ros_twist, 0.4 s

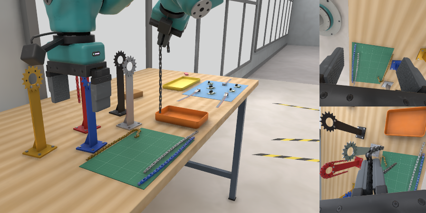R 704 -91 309, 48 -40 -78, -87 -32 -37, 5. L 662 280 227, 0 0 -100, 100 3 0, 94. Camera 276 618 377, 50 -81 -32, -85 -53 1

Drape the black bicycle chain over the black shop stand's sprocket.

right_twist: {linear: {x: 0.135, y: -0.096, z: 0.065}, angular: {x: -0.30, y: -0.28, z: 0.12}}
right_gripper: {position: 0.000}
left_twist: {linear: {x: 0.000, y: 0.000, z: 0.000}, angular: {x: 0.00, y: 0.00, z: 0.00}}
left_gripper: {position: 0.094}
